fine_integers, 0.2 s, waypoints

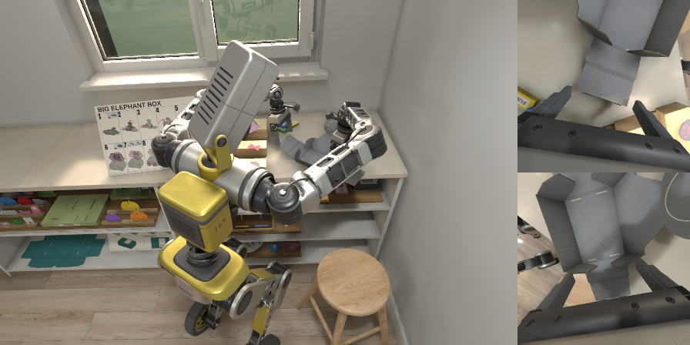R 563 -161 87, 1 14 -99, 100 -6 0, 109. L 577 103 66, -1 -23 -97, -100 -7 2, 110. Base. Camera -441 -517 923, 59 45 -67, 57 -82 -5
56251,-16091,8740,-22188,-20818,-1524,10921,57675,10348,6646,21600,-20168,2321,11000,0,0,0

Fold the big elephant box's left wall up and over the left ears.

56243,-16045,8776,-22241,-20775,-1531,10920,57650,10923,6789,24023,-16380,2375,7000,-18,10,5
